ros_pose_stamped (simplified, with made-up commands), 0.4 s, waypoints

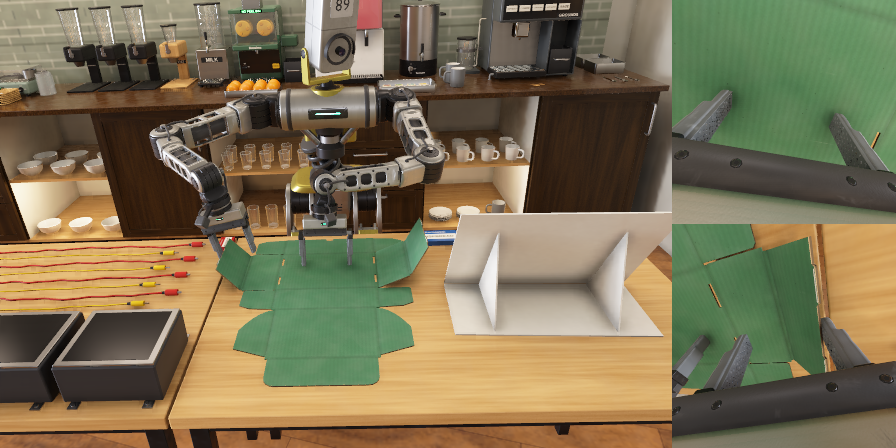R 480 -239 66, 1 22 -98, -2 -98 -22, 76. L 459 -11 16, 21 0 -98, -2 -100 0, 109. Base. Camera 1588 48 702, -89 -2 -46, 0 100 -4
right_pose: {position: {x: 0.4797, y: -0.2392, z: 0.0662}, orientation: {x: -0.994, y: 0.009, z: -0.004, w: 0.110}}
right_gripper: {position: 0.0763}
left_pose: {position: {x: 0.4593, y: -0.0109, z: 0.0164}, orientation: {x: 0.995, y: -0.011, z: 0.104, w: 0.001}}
left_gripper: {position: 0.1092}
base: {forward: 0.0000, left: 0.0000, turn_left: 0.000}

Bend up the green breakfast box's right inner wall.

right_pose: {position: {x: 0.4820, y: -0.2170, z: 0.0728}, orientation: {x: -0.998, y: 0.011, z: -0.004, w: 0.066}}
right_gripper: {position: 0.0501}
left_pose: {position: {x: 0.4583, y: -0.0131, z: 0.0027}, orientation: {x: 0.995, y: -0.011, z: 0.100, w: 0.001}}
left_gripper: {position: 0.1100}
base: {forward: 0.0000, left: 0.0001, turn_left: 0.000}
